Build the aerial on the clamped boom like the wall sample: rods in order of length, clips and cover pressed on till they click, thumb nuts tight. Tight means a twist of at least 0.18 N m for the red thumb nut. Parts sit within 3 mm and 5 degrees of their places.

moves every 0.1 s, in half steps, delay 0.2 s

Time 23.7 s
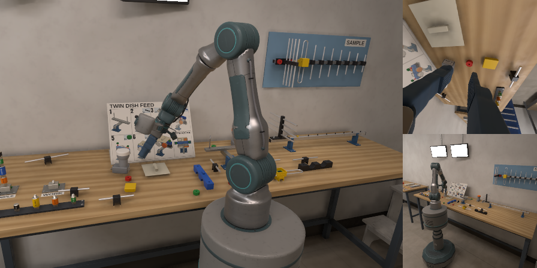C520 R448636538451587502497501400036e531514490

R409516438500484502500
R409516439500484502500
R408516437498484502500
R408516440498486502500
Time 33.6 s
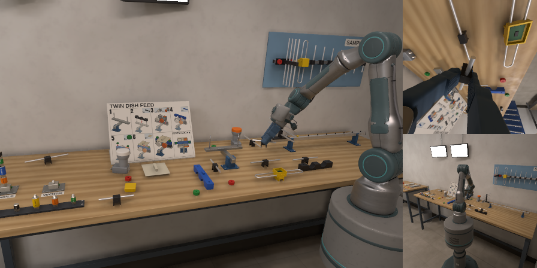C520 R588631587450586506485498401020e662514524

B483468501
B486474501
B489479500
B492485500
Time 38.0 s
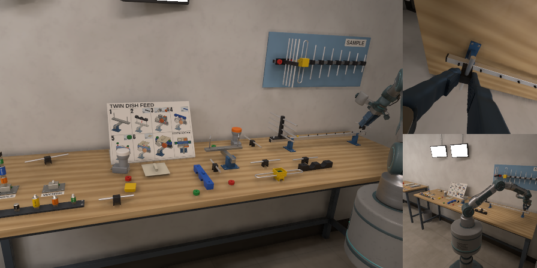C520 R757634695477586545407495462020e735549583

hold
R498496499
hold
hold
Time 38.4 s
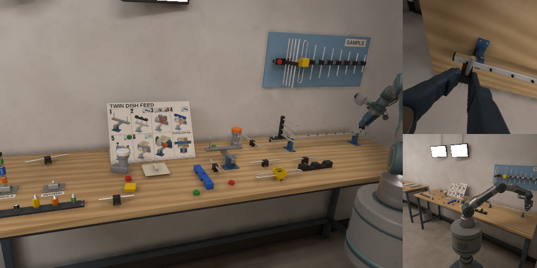C520 R759636700479586546406496465020e736553586

R500510500499498502500
R499522502
R501524503499498502500
R500514500
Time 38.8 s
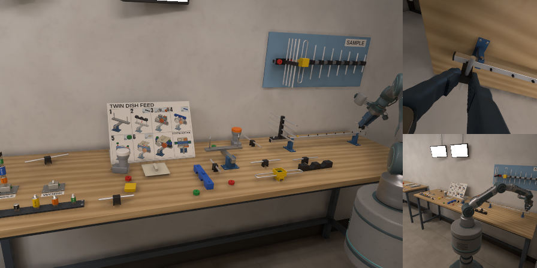C520 R759636700478586546407495464020e736555586

R499512497
R498514496
R499514497
R499514497
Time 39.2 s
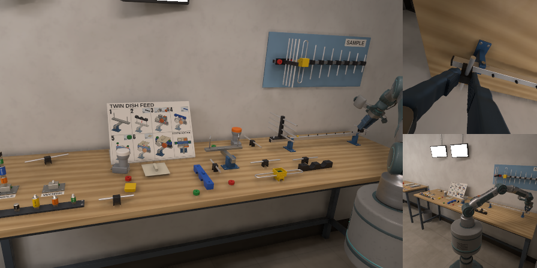C520 R759641701477586545407494463020e737557588

hold
hold
R499510497
R499516497
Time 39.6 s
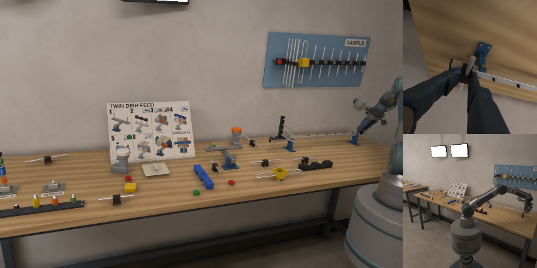C520 R759644701477586546407494464020e737558589

R499524497
R499530497497500501500
R499530497
R499528497
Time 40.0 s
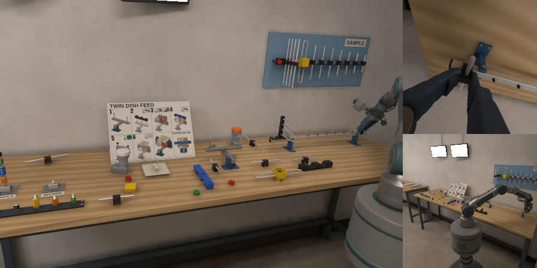C520 R759644701477586546407495464020e737558589

R499516497
R499506497
R499498497
R499494497
R499492497
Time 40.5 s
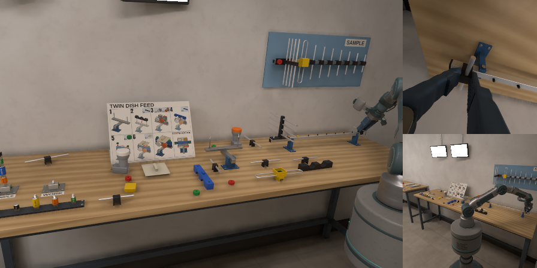C520 R759644701477586545407495464020e737559589

hold
hold
R499492497500500500513
hold
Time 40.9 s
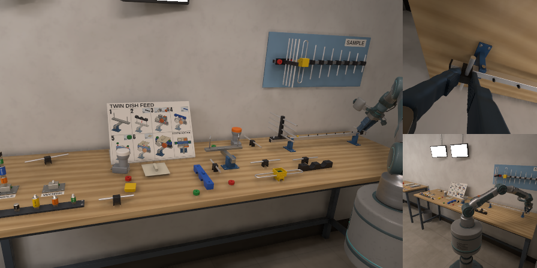C520 R759644701477586545407495464020e737558589

hold
hold
hold
hold
R498492495
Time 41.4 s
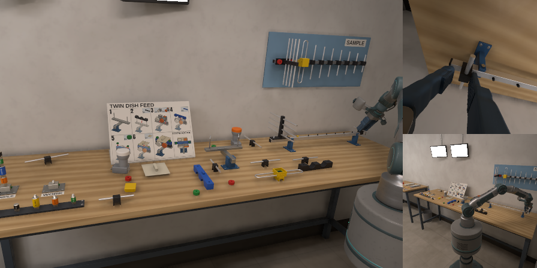C520 R759644701477586545407494464033e737558589

R496484495
R494468494
R490456490500498500525
R468460466500494500500
R445472443500490500500
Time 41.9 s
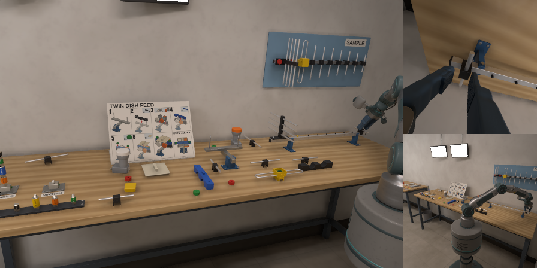C520 R758641701477586545407495464033e736556588

R426480429500488500500
R420486421498484499500
R416492419498480499500
R417494419500478500500
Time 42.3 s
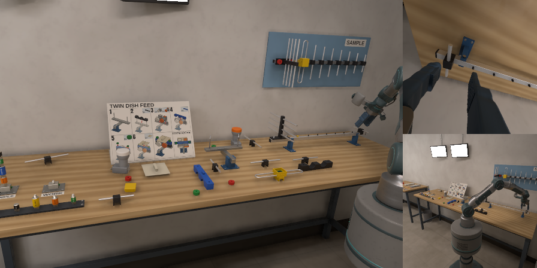C520 R747634691475586544409495458058e731544579

R417496419499478502500
R416496419497476500500
R416498420498474499500
R415498418499472499500
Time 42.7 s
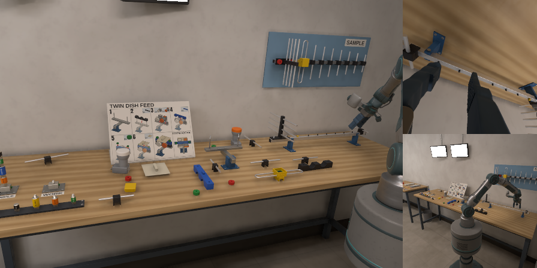C520 R729633674469586540417496445058e723532568

R415498418499472501500
R416498420499472501500
R416500419500470500500
R417500418500468500500
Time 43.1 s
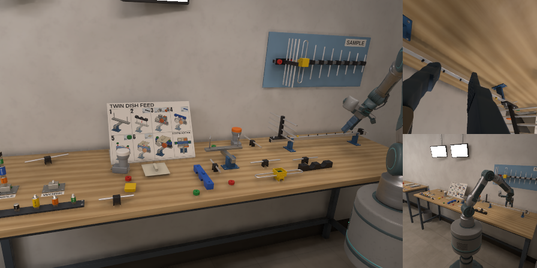C520 R711633656463587533429496430058e716524558

R417500417499468498500
R416500418499468498500
R415500419498468501500
R417502419498468501500
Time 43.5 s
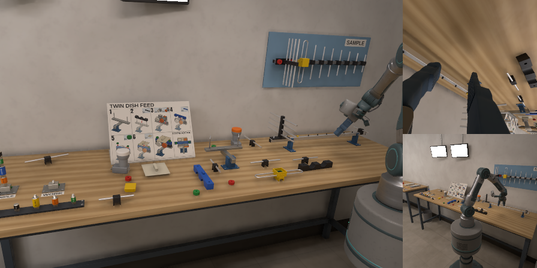C520 R693634639457587525446498416058e709519549

R416502418500468500500
R416502417500468500500
R416502417501468502500
R416502418500470502500
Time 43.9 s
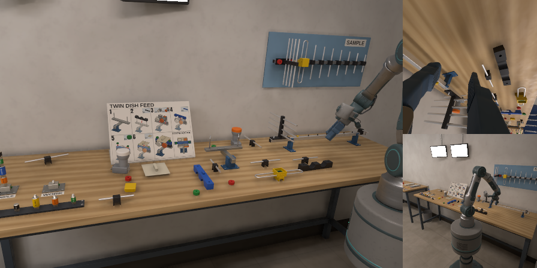C520 R674635622453587514467498406058e704516541

R417502418500470500500
R417504419500470500500
R416504420500472502500
R416504418498472502500
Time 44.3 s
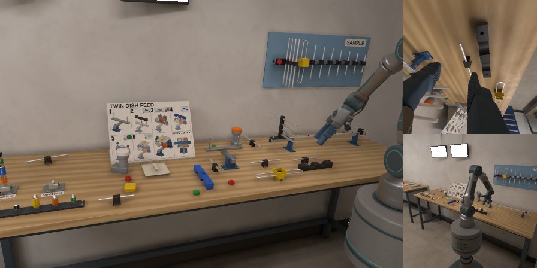C520 R656636604452587504489499401058e699514534

R416504418498474502500
R416506419500476502500
R416506419500476502500
R417508418500478502500
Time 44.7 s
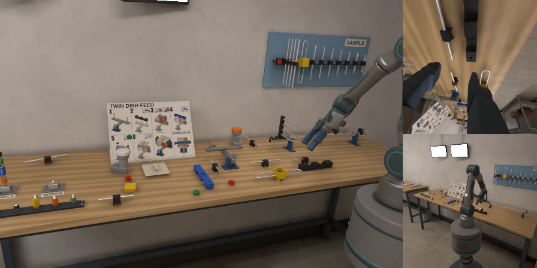C520 R639638587452588495510499400058e695513529

R417510420500480502500
R419510423500482502500
R428510433500486502500
R443510444499488502500
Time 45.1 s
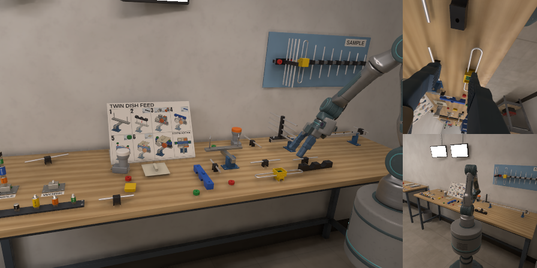C520 R621640569454588488526500403058e690513527

R458510460
R471508474499496502500
R485502489
R497498497
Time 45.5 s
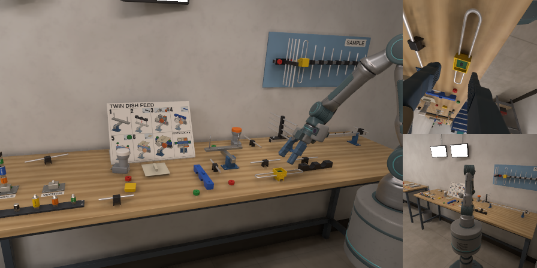C520 R608643557455588484534500406058e684514527

hold
hold
hold
hold
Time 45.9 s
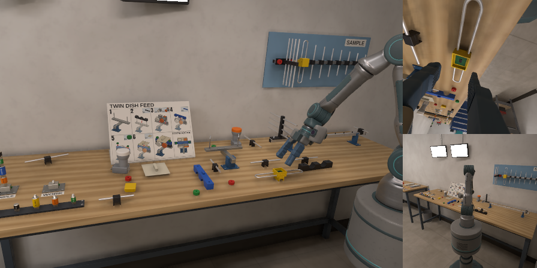C520 R606644556455588484535500406058e682514527

R491518501499502502500
R482538504
R484544503498502499500
R496538501
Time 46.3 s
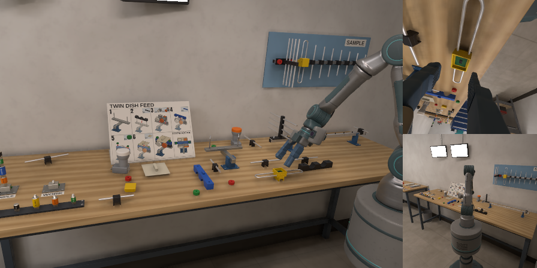C520 R605646556454587484534500406058e681515528

R503534499
R502532501
R501522503
R501510503
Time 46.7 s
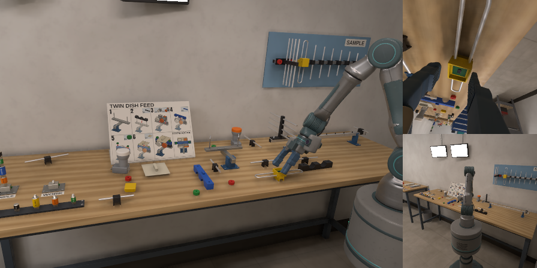C520 R603655557454587483533499406058e673518534

R502502501
hold
hold
R503498499502500501479
hold
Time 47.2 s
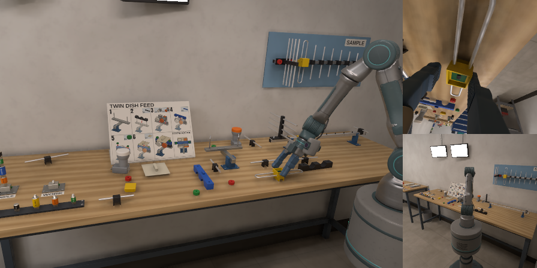C520 R603658557454587483533499406058e670520537

hold
R500498500
hold
hold
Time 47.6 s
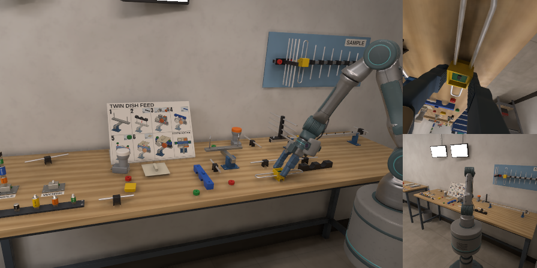C520 R603658557454587484533500406043e670520536

R503498499500500500493
R503498499500500500504
hold
hold
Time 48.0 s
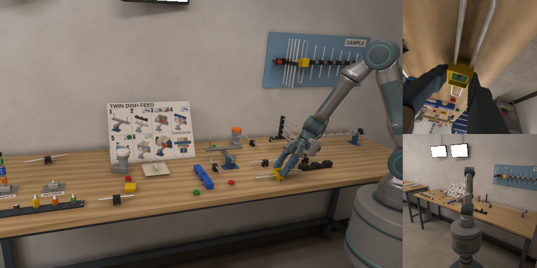C520 R603658557454587484533500406043e670520537

hold
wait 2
R503474499500500500490
R505450504500502500500
R514432522500510500500
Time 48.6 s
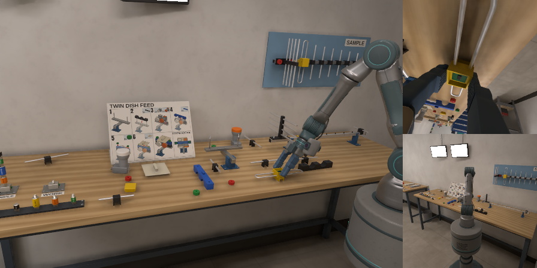C520 R603658557454587484533500406043e670520537

R524422544499520502500
R531412562499530502500
R538410568499538502500
R543414572500544502500
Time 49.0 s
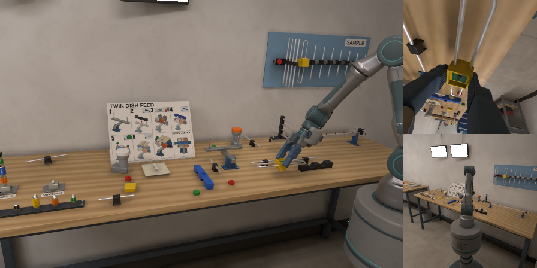C520 R606645562453587487526500403043e681515530

R547418575502548502500
R550422581502552500500
R556428584502556500500
R559438586502558502500
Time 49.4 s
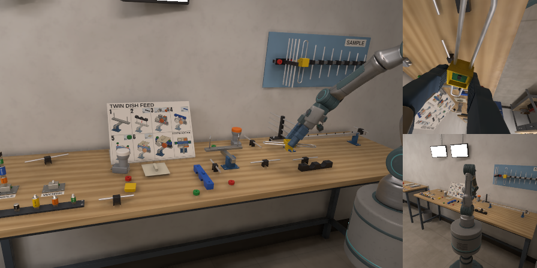C520 R615627578449586502494499400043e695511519

R562446589502558501500
R568456594503558501500
R567466598503558501500
R567478600503556501500
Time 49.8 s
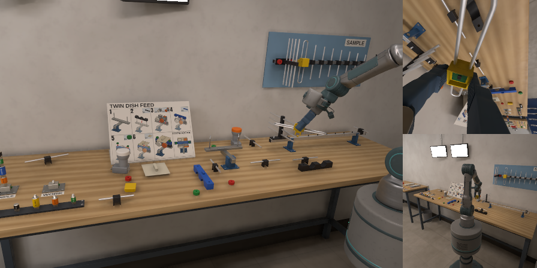C520 R627613596454586523453499411043e701511512

R564492603503554500500
R558508605504550501500
R552522606504544501500
R539540605503538500500
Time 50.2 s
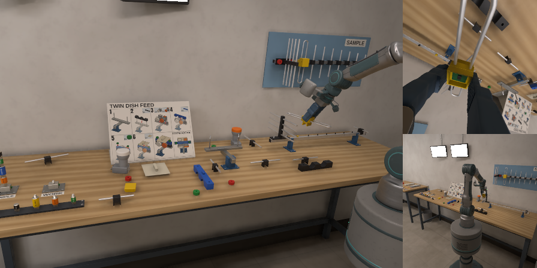C520 R642608618467586540422499438043e700511516

R526552601503532499500
R506564595503520499500
R491570587503508499500
R480566572
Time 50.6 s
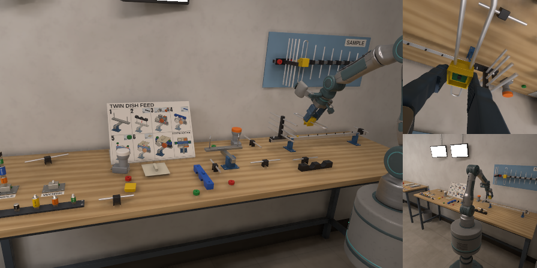C520 R650616641480585549407499463043e694514533

R476554553
R479538535
R482526521
R489514507
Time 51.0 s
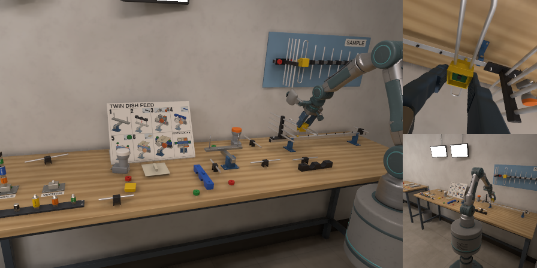C520 R647630657482585550406500467043e687521551

R496504501
hold
hold
R503508497500502500500
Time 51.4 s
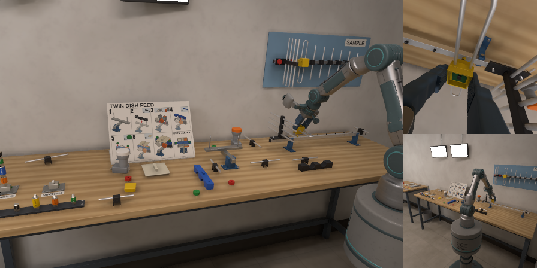C520 R645634661482585550406500467043e685524556

R506518496501502498500
R505520498
R503514499
R501512496
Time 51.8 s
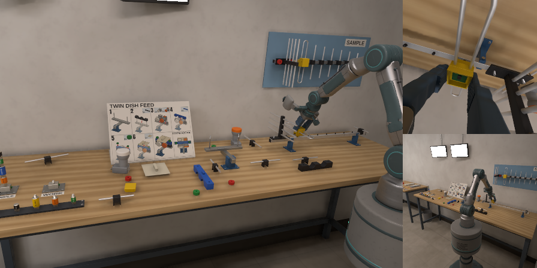C520 R646637661483585550405501467043e684524557

R501514496
R499514496
R499514497
R501508496500502500500
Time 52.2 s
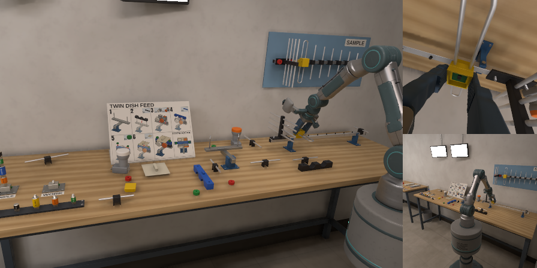C520 R646641661483584551406501467043e684525559

R501502496
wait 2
R501508496
R501516496
R501524496
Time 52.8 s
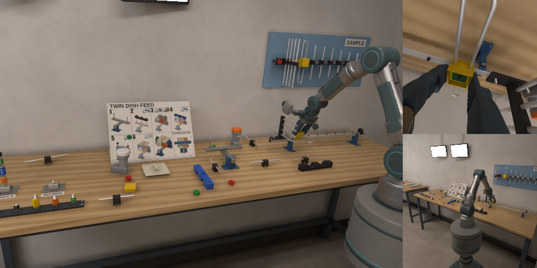C520 R646642661483584551406501467043e683526560

R501530496
R501532496
R501530496
R501516496
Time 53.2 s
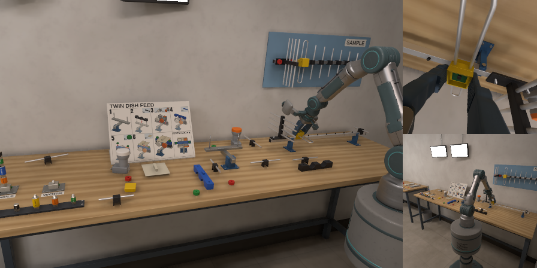C520 R646642661484584552406502467043e683527560

R502504494
R502496494
R502490492
hold
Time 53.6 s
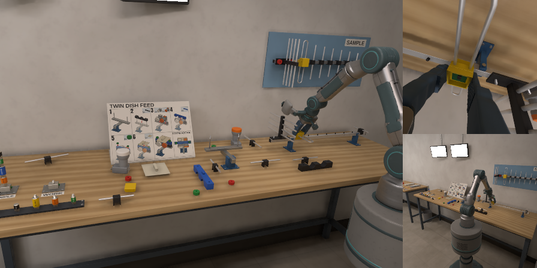C520 R646643661484585550406502467043e683527560

R502490492
hold
hold
R502490492502502501512
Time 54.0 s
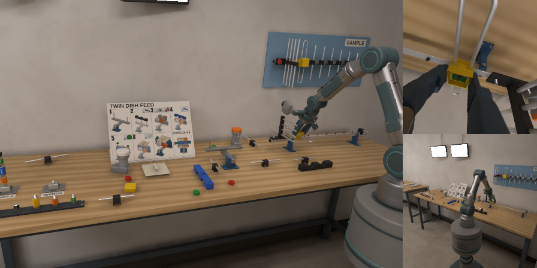C520 R646643661484585550406501467043e683526560

hold
hold
hold
hold
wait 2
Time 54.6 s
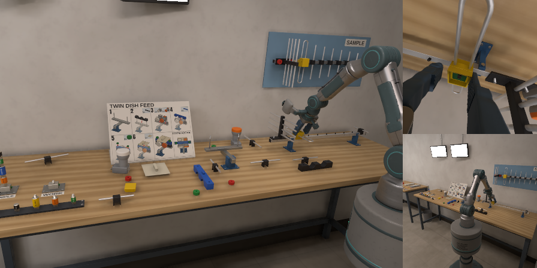C520 R646641660484585551405501467055e683526559

hold
R499492497
R497486497
R497468497
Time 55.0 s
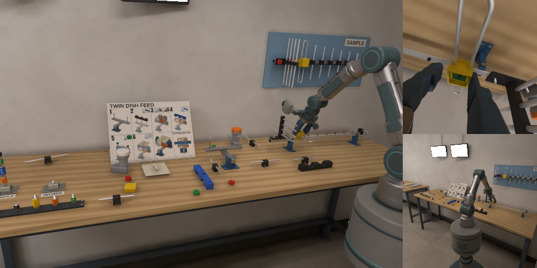C520 R646642660484585551405501468055e683526559

R499450496502500501481
R501428496
R501410496
R499396497
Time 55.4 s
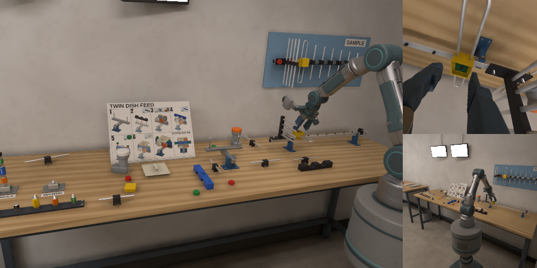C520 R645634660484584551405501468055e684524556

R494394494
R467418479
R437448461
R416474448500500500500
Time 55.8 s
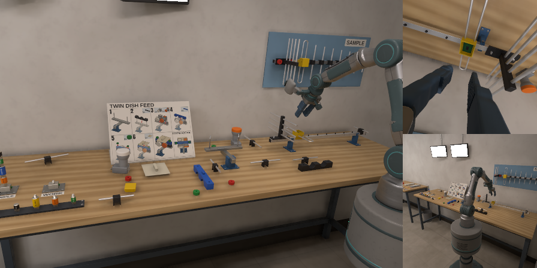C520 R644612660484584551405501468036e688519547

R408488439
R407496435
R407498436499500502500
R409502436498500501500
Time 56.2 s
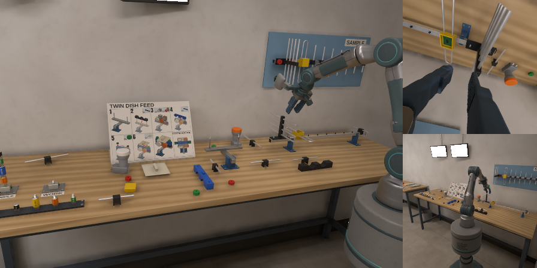C520 R626608649484584551405502468036e684518541

R409506436
R409510436
R409512434499500502500
R411514435497500501500
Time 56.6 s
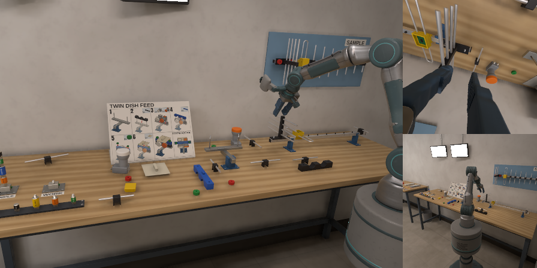C520 R606609635485585551405502469036e677518538

R413516436497500501500
R413520435
R413522435
R415524436497500501500
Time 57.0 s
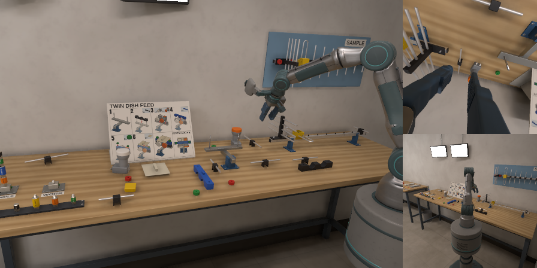C520 R586613621485585550405501469036e668521536

R417528437
R417530436
R420534435499500502500
R422536436497502501500
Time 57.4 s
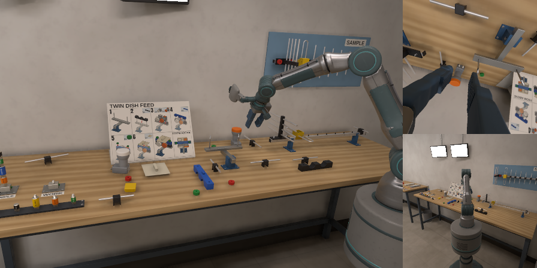C520 R567619608485586550405501470036e656526535

R423540438
R423546439
R427548438
R431552439499500502500
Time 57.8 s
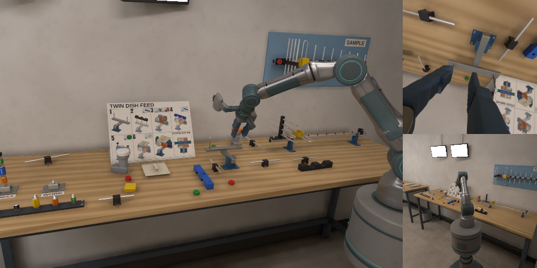C520 R549628594486586549404501471036e642534532

R434556443
R444554450
R458544460
R473530473
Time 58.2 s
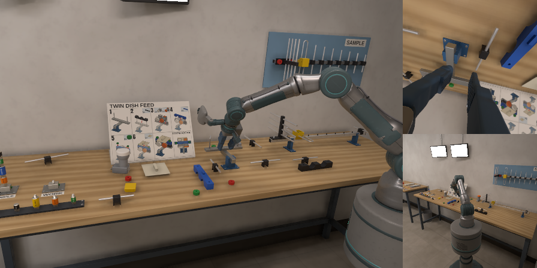C520 R533640581486586549404501472036e629546528

R482520482498500501500
R493510489
hold
hold
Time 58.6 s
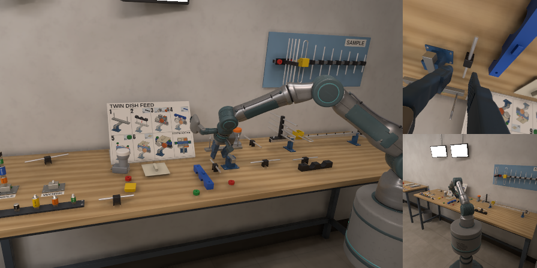C520 R527647576486586548404500472036e622554526

hold
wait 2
R504496501
R506496502
hold
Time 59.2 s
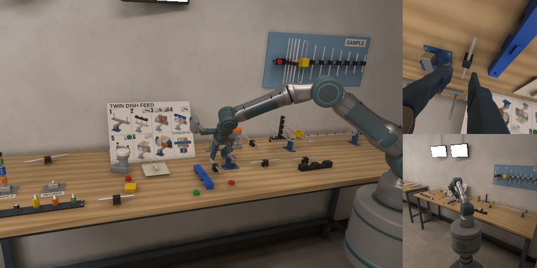C520 R527647576486587548404500472036e622554526

hold
hold
R498514506
R496530511
R497538510
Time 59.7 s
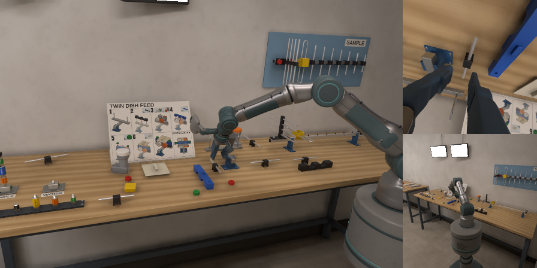C520 R527647576486587548404500472036e622554526

R501532503
R504530499502500501500
R504524499
R506516500
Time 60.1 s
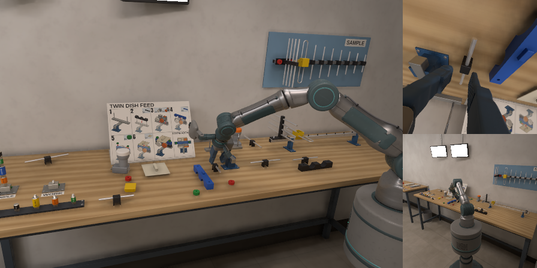C520 R526655578486587548404500472036e619558527

R508508500
R506502500
hold
hold
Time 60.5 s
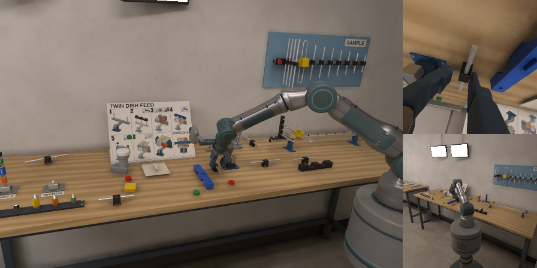C520 R527660578486586549404501472036e618559527

R502498501500500500479
hold
hold
hold
hold
